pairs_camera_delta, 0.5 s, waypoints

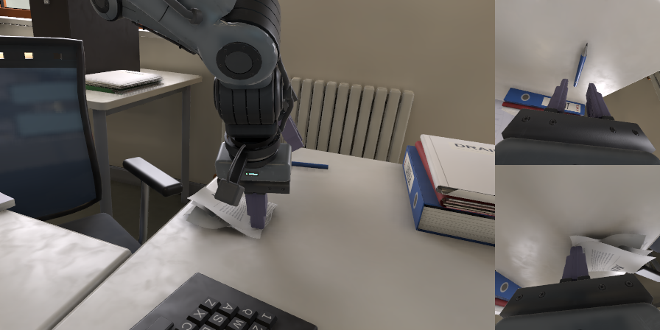R 16 78 557, 7 77 64, -99 -3 15, 0. L 101 -52 800, 48 83 27, 8 -35 93, 36. Base. Camera 291, 7 -93 -36

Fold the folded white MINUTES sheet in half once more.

R: position x=-2 y=+1 z=+1 rotation rx=-0.1 ry=-0.1 rz=+0.1 | L: position x=-2 y=+23 z=+9 rotation rx=+0.1 ry=+0.6 rz=+0.2 | base forward=+0 left=+0 turn_left=+0.0
